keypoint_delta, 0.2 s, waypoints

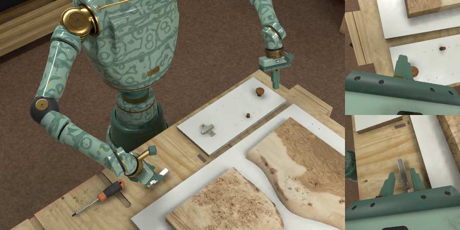R -77 1320 946, 49 79 37, 61 -1 -79, 38. L 383 1290 1334, 12 92 -38, -96 0 -29, 0. Base. Camera 2274, -1 74 68, 100 1 0

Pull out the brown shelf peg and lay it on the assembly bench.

R509471514505504494499504490 L500500500 B500500500
